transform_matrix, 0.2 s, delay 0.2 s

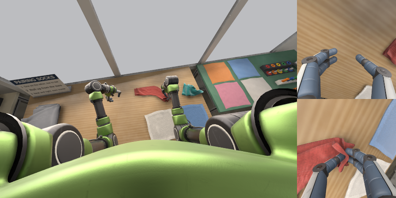R 451 -213 840, -31 -24 -92, -73 -56 40, 0, tips 0 -11 146, 12 5 147, -12 6 147. L 462 243 901, 0 1 -100, 45 -89 -1, 45, tips 0 32 145, 12 -31 146, -12 -31 146. Base. Head -5 66. Camera 92 -5 1653, 40 -4 -91, -9 -100 0
right matrix: 0.611 -0.726 -0.314 0.451 -0.791 -0.562 -0.241 -0.213 -0.001 0.396 -0.918 0.840; gripper: 0.000; thumb: 0.000 -0.011 0.146; index: 0.012 0.005 0.147; middle: -0.012 0.006 0.147
left matrix: 0.891 0.455 0.000 0.462 0.455 -0.891 0.007 0.243 0.003 -0.007 -1.000 0.901; gripper: 0.045; thumb: 0.000 0.032 0.145; index: 0.012 -0.031 0.146; middle: -0.012 -0.031 0.146
base: 0.000 0.000 0.000
head: -0.087 1.150

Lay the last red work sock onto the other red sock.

right matrix: 0.612 -0.612 -0.501 0.461 -0.791 -0.474 -0.387 -0.206 -0.001 0.633 -0.774 0.844; thumb: 0.000 0.003 0.139; index: 0.012 -0.006 0.142; middle: -0.012 -0.005 0.142
left matrix: 0.891 0.455 0.000 0.462 0.455 -0.891 0.007 0.243 0.003 -0.006 -1.000 0.901; gripper: 0.046; thumb: 0.000 0.031 0.145
head: -0.086 1.150
